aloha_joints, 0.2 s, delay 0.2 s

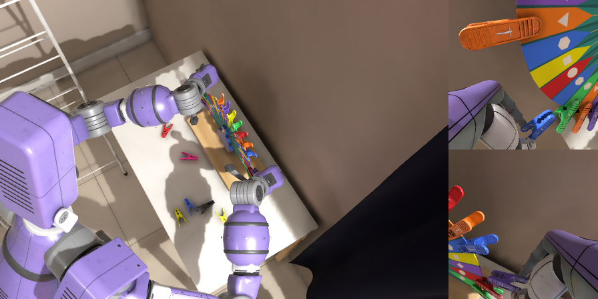R joints 76 54 -48 108 42 -73 64, 575 -240 181, 6 19 -98, 96 -28 0, 7, tips 16 30 124, 16 60 126, 6 45 63, -10 43 55. L joints 84 10 -49 76 -8 -88 4, 686 138 218, 21 71 -68, -96 28 0, 8, tips 16 -31 124, 16 -62 125, 6 -45 62, -11 -44 55. Torso joints 401. Base. Camera 163 -423 1462, 29 24 -93, 68 -73 3
[1.474, 0.172, -0.847, 1.335, -0.131, -1.534, 0.069, 0.08, 0.016, -0.031, 0.124, 0.016, -0.062, 0.125, 0.006, -0.045, 0.062, -0.011, -0.044, 0.055, 1.320, 0.951, -0.833, 1.885, 0.735, -1.279, 1.115, 0.08, 0.016, 0.030, 0.124, 0.016, 0.060, 0.126, 0.006, 0.045, 0.063, -0.010, 0.043, 0.055, 0.401, 0.000, 0.000, 0.000]

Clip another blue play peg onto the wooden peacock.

[1.464, 0.160, -0.783, 1.340, -0.062, -1.527, 0.081, 0.00, 0.017, -0.047, 0.119, 0.018, -0.048, 0.121, 0.006, -0.045, 0.063, -0.010, -0.043, 0.056, 1.318, 0.927, -0.836, 1.872, 0.725, -1.273, 1.123, 0.00, 0.017, 0.044, 0.120, 0.018, 0.045, 0.120, 0.006, 0.044, 0.064, -0.010, 0.042, 0.056, 0.401, 0.000, 0.000, 0.000]
